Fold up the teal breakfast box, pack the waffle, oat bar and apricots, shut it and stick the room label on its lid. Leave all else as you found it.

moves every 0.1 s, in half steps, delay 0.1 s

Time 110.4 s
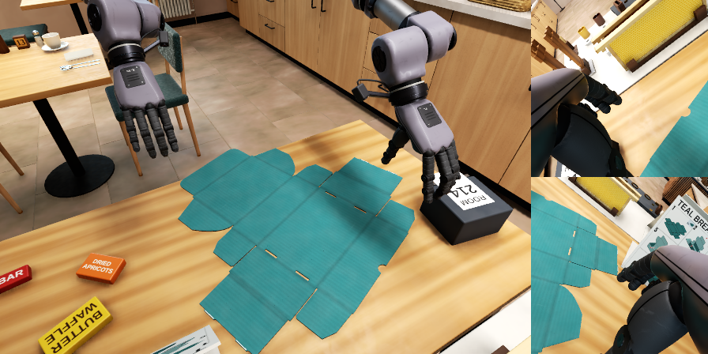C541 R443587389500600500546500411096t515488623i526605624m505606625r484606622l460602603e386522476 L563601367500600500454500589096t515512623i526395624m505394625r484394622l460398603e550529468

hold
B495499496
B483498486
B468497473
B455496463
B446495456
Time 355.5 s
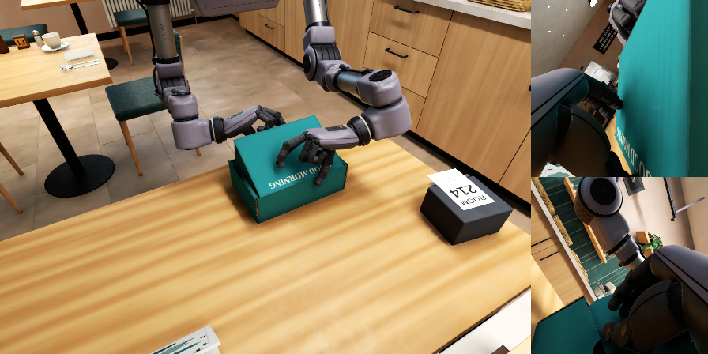C541 R502614425583554489553428545014t516533624i522561626m505562626r489540566l473537563e421612491 L515616391449579466586551490084t512501625i525402625m505403626r488459561l473461555e535589478

R503498495t498495500i500502500m500502499 L497508503501500498500t503501500i500501500l500501501
R505496488502496501500l500500498 L493514506501500496500m500499499r500501501
R506494486502494501500t498498500i500499500m500499500 L492520507502500493500t503502500r500501502l500501502
R503498489i500499500m500498501l500499499 L492526509
L491530511i500500501m500499500r500500502
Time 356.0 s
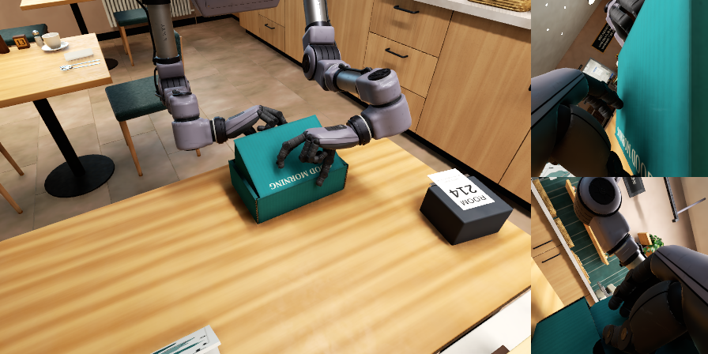C541 R503613424583555491552428546017t515530624i522562626m505562625r489540566l473538559e422611489 L515616390451580465586550491086t513503625i525401625m505402625r489460562l473462556e535589478

R500502494 Lt502501500l500500501
Rt499501501
Li500502500r500500501l500500501
Rl500499502 L488526510500502494500
Rt500501500
hold
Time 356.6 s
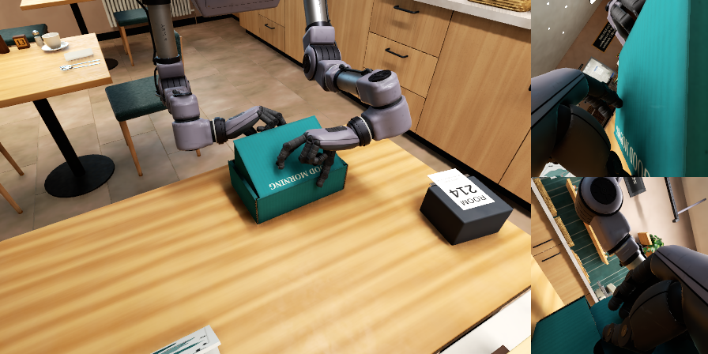C541 R503614424583555490553429546015t515531625i522562625m505561626r489540566l473537558e422611489 L515616390450580465586550492088t512503625i525399625m505401625r489460564l473462558e535590478

Rt500501499m500500499l500500502
hold
Rt499501499
Rl500501502 Lr500500501l500500501
R500498492t499500500
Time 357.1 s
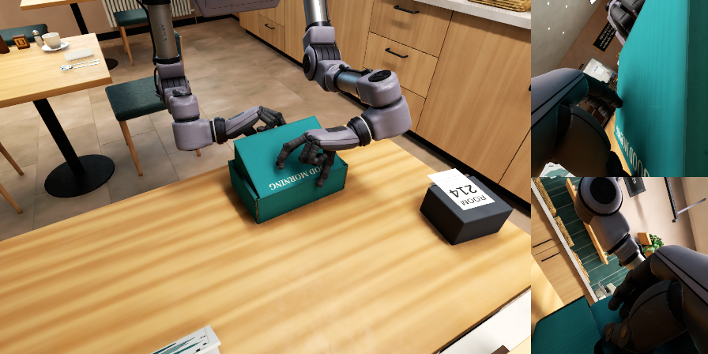C541 R503614424583554489553428546014t515533624i522562625m505561625r489540566l473537559e422611489 L515616390450579465586550492088t512503625i525399625m505401625r489460564l473462558e535590478

R495498491
R488498489
R483500486
R481500487t499498501 L489526514
R488500489
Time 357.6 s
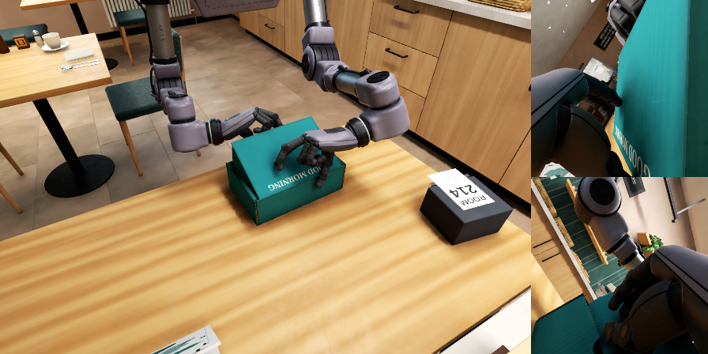C541 R500614423583555490553429546013t515534624i522562625m505561625r489540566l473538560e419611488 L514617390451580465586550492090t512504624i526397624m505401625r489459565l473462559e535590478

L496524514
Rt499498500 L495524512
Rt499498500m500500501l500499500
Rt500499500
Rt501500500
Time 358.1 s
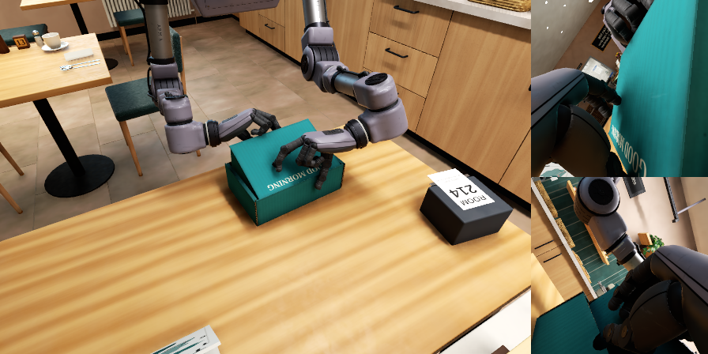C541 R499614422583555491552428546014t514531625i522562625m505560625r489540566l473537561e417611487 L514618391451580465587549492091t512505624i526395624m505401625r489459565l473462559e534590478

Rt501501500m500502501l500500499
Rm500503501
hold
R484494501502502501500t500504500i500496500m500498501 L498516507
R454488507506504505500t500506500i499494500m500496501 L500520506
R448476507511500509500t500506500m500494500 L499522504501498498500
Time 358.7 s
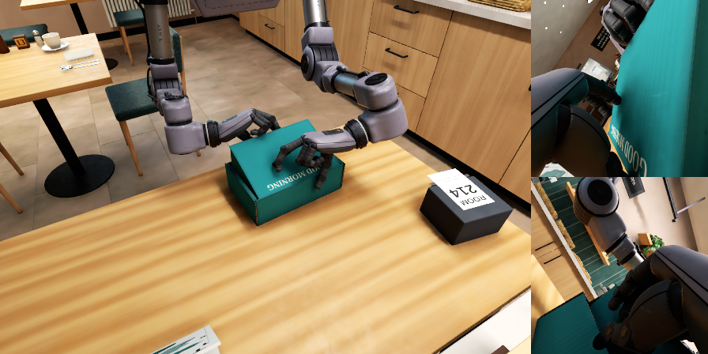C541 R498614422583556492553428545013t515533625i522561626m505561626r489540566l473537560e416611486 L514619391451580465587549491092t512505624i526394623m505401625r489459565l473462559e534590478

R469460495516490512500t500506500i499494500m500493499 L499522502
R503460474516482512500t500505500i499494500m500494500 L502516499499498496500
R526474446515482510500t500504499i500497499m500497499 L505514496499498496500
R529490450511486507500t501513496i499493497m500493497r500500498l500501498 L503512497499496498500
R515496475505492503500t502522491i499488495m500489494r500500497l500500497
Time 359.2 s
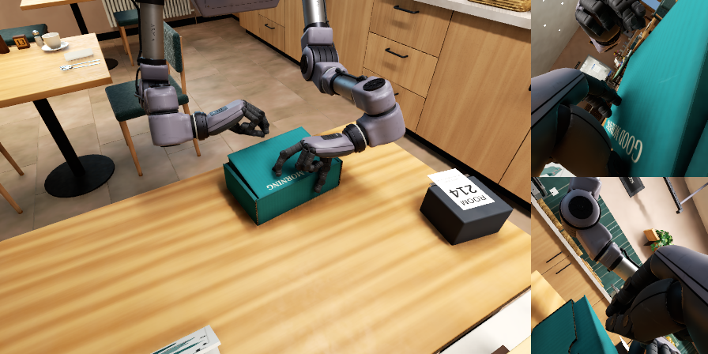C541 R493607418577564507556428541000t515541625i521553626m505551626r489540566l473537560e413608474 L514622391452581465587548492091t514505624i526396624m505401625r489459565l473462559e534590478

Rt502514495i499492497m500493497r500500497
Rt501504499i500496499m500499500r500500497l500500498 Lt500501500m500499500r500500501l500500501
Rt501502499i500497499r500500497l500500498 Li499507502
Rt500502499i500498499r500500497l500500498 Li499508502
Ri500497499r500501498l500501499 Li499509502
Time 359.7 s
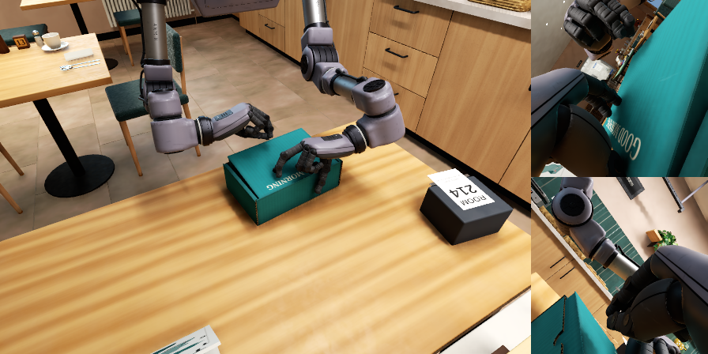C541 R495606415576564511555428542000t515543624i521553626m505550625r489540562l473538556e417607470 L514622391452580465587549493092t514505624i526396624m505401625r489460566l473462559e534590479

Rt500504498r500501500 Li499510503
R500502500 Li499511503
R503516497501500502500t500504499 Li499511503
R505532494502498501500 Li499512502
R505540494502496501500 L502508501t501500500i499512502
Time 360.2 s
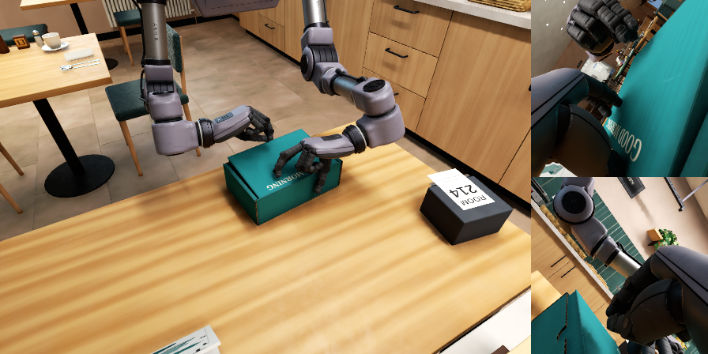C541 R495609414575565511556428541000t515542624i521552626m505549625r488541561l473539555e417607470 L514622391452580465587549493091t514506624i526398625m505401625r489459566l473462560e534590479

R503540495502496501500
R501540498 Li499512502
R500540500501500502500
R501528502
Rt501504498i500495498m500496498 Li500505501
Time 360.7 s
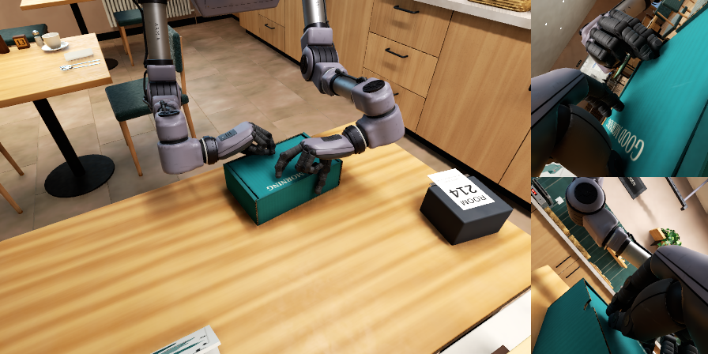C541 R496618413575565514555428542000t515546623i521555626m505551626r488541561l473539555e420607469 L514622391452581465587549493088t515506624i525405626m505401625r489459566l473462560e534590479

Rt502512494i499488495m500490495 Li500504501
Rt504521489i499483493m500486492r500500498l500501499 Li500503501
Rt504521489r500501497l500501498 L502502501i500502500
Rt504519489 L509482489
Rt502513493i499488495m500491495r500501497l500501498 L517456478i500501500
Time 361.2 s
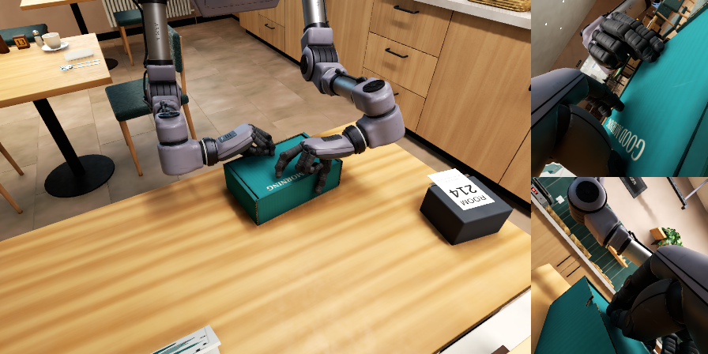C541 R496619413575565513556428542000t514549621i521554626m505550625r488542558l472539553e420607469 L514622390453581465587548493088t515506624i525405626m505401625r489459566l473462560e534590479

Rt501504497i499493497m500495497l500501498 L525438486i500498500
R501504502t500495501i500498500m500499500r500501498l500501498 L531438505i500495499
R491486498m500500501l500500499 L536444523
R481462491t500499500i500496499m500498500r500499502l500499501 L539448526
R473444487t501506497i499494498m500496498r500499502 L524468518i500499500
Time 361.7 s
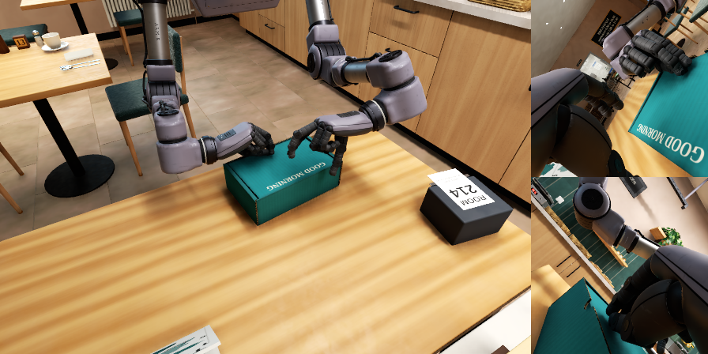C541 R495616413574566514556428541000t515544622i521554626m505551626r488543555l472540551e419607469 L522607391454581464588548494089t515506624i525402625m505401625r489459566l473462560e538588477

R473442487t500499500i500499500m500500499r500500501l500500501
R483464492i500499500m500501500r500500501l500500501 L500500500
Rr500499502
R502498501l500499502
Rr500499502
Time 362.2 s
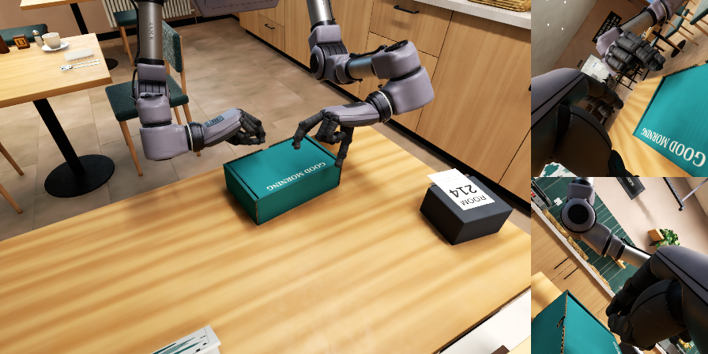C541 R490607411574566514556428541000t515543622i521553626m505551625r488542559l472540553e413605465 L524604392453581464588548494090t515506624i525401626m505401625r489459566l473462560e541589478

hold
Rt500501500m500499500
R499500498i500498499
L499500498
hold
hold
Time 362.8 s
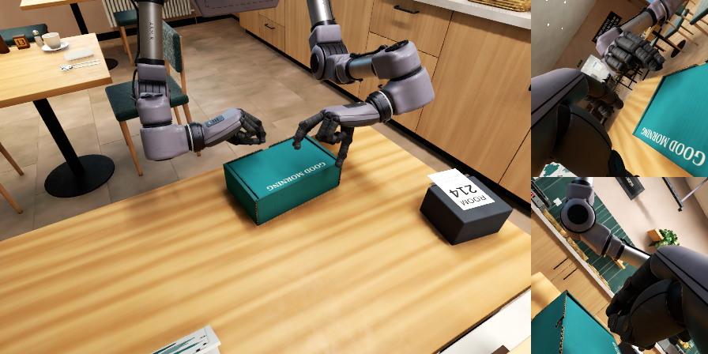C541 R490607411574566514556428541000t515543622i521553626m505550626r488541560l473539554e413605465 L524604392453581464588548494090t515506624i525401626m505401625r489459566l473462560e541589478

hold
B500502500
B498509501
R500500500 B496519502
B493530503
Rm500499499 B491540504
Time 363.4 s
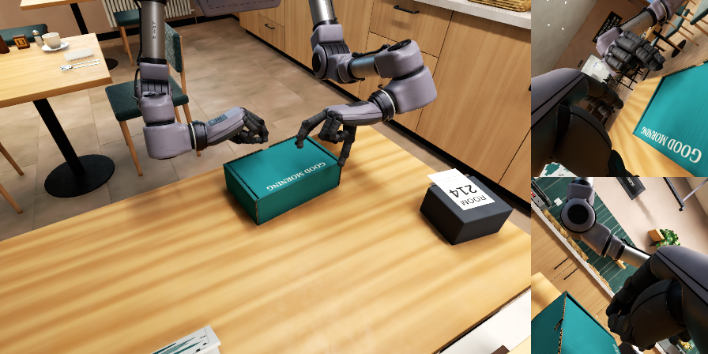C541 R493607412574566514556428542000t515543622i521553626m505550626r488541560l473539554e416605467 L527604393453581464587548494090t515506624i525401626m505401625r489459566l473462560e544589480

B490548505
Ri500498499 B489555505
Rt500502500 B487561506
B486564506
B486565506
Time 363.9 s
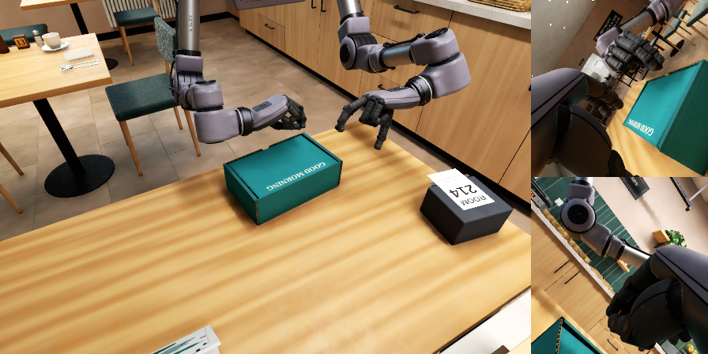C541 R519607427574566515555428543000t515543622i521553626m505550625r488541560l473539554e441605480 L553604409454581463588548495090t515506624i525401626m505401625r489459566l473462560e568589496

B485567507
B486563507
B487559506
B489553505
Ri500497499 B490548505
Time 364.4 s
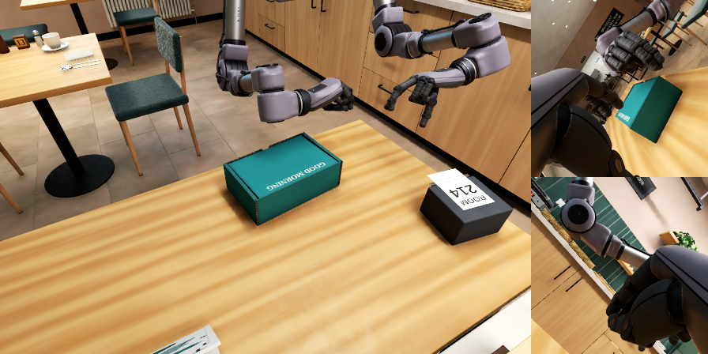C541 R551607448574565517554428544000t515544623i521554626m505550625r488541560l473539554e471605498 L586604431455581462588548498090t515506624i525401626m505401625r489459566l473462560e599589517

B491540504
B493530503
R495500497m500498499 B496520502
B498510501
hold
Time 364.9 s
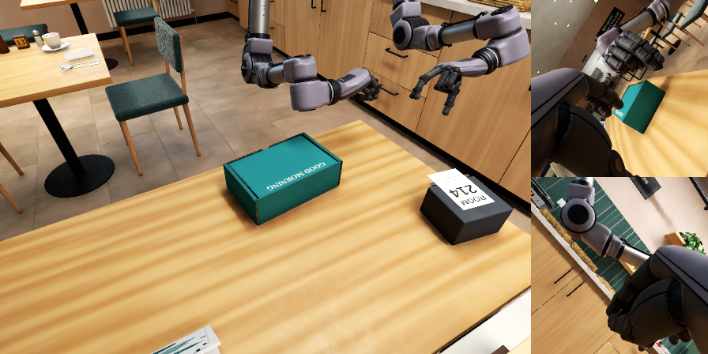C541 R569607460573566518553428544000t515544623i521554626m505550625r488541560l473539554e489605509 L604604443455581462588548499090t515506624i525401626m505401625r489459566l473462560e616589529

hold
hold
hold
hold
R517490472512518505500t500500499i500498500m500499500r500500501l500500501
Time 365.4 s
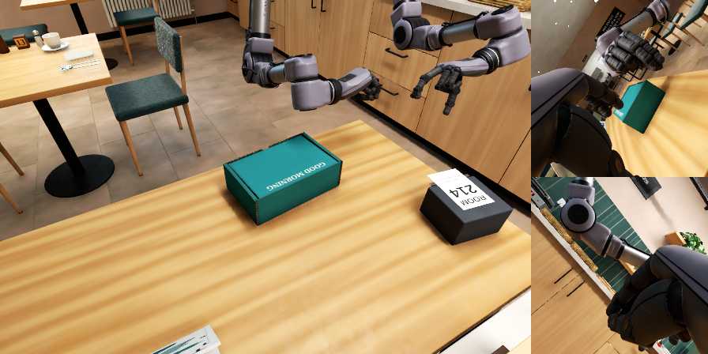C541 R569607460573566518553428545000t515544623i521554626m505550625r488541560l473539554e489605509 L604604443455581462588548499090t515506624i525401626m505401625r489459566l473462560e616589530

R533482442523538508500t500494500i500503500m500505500r500500502l500499502
R539486428527546507500t499486501i501511501m500513501r500499505l500499504
R536496425529548506500t499483501i501514500m500516500r500499505l500499504
R532502424530548504500t500488501m500511500
R529504421529550500500
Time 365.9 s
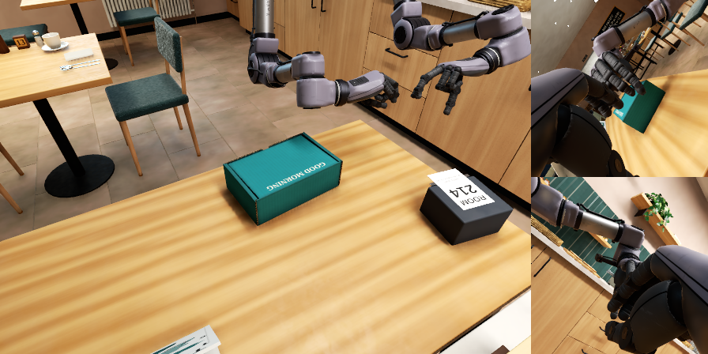C541 R577605446574567509566426512015t514532623i522563627m505562626r489540565l473538558e495605508 L604604443455581462588548499090t515506624i525401626m505401625r489459566l473462560e616589530

R524506420527550498500i500501499
R519506422526550496500
R514504419525552493500t500501501
R512502419522552489500i500499500
R507498425519552486500
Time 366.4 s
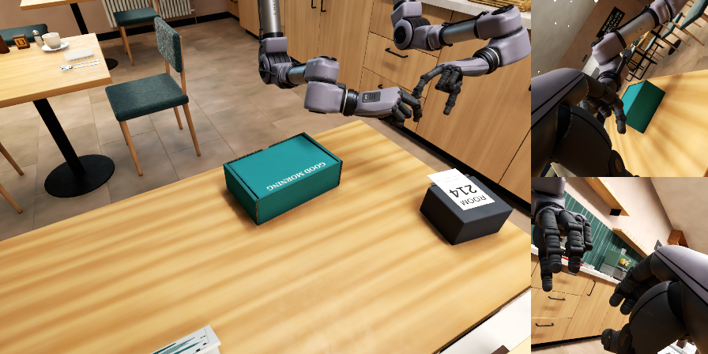C541 R583606423576565493558427464026t515526624i522567625m505566625r489540566l473538559e504605509 L604604443455581462588548499090t515506624i525401626m505401625r489459566l473462560e616589530

R503498426518552484500
R500500429515552481500
R498504436511548480500
R499504461506532486500
hold
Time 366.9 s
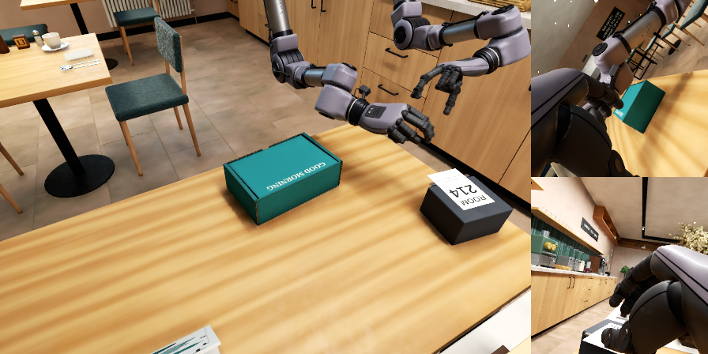C541 R584605403577556468523429433024t515527625i522566625m505566625r489540566l473538559e515604511 L604604443455581462588548499090t515506624i525401626m505401625r489459566l473462560e616589530

hold
hold
R513524500491500498500t500501500m500499500
R525548501482498495500
R526556503480498496500t500502500i500499500
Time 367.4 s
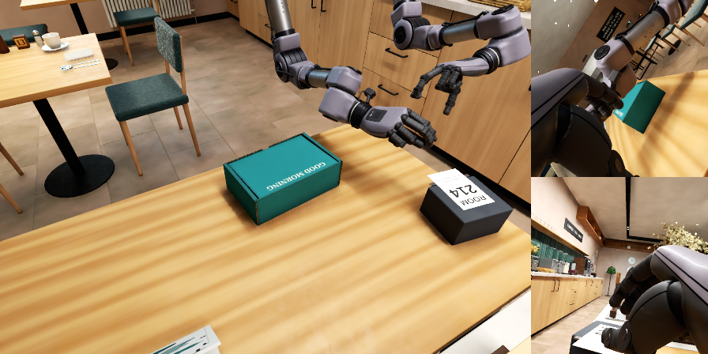C541 R585607402577553463518428433024t515527625i522566625m505566625r489540566l473538559e516604511 L604604443455581462588548499090t515506624i525401626m505401625r489459566l473462560e616589530

R523552500482498495500m500499500
R526546488484498494500t500503499m500498499
R527538471486498496500t501507498i500497499m500496499r500500498l500500499
R524522453491498497500t500502500i500498500m500498500r500500501l500500501
R517508443i500499500m500501500r500500501l500500501
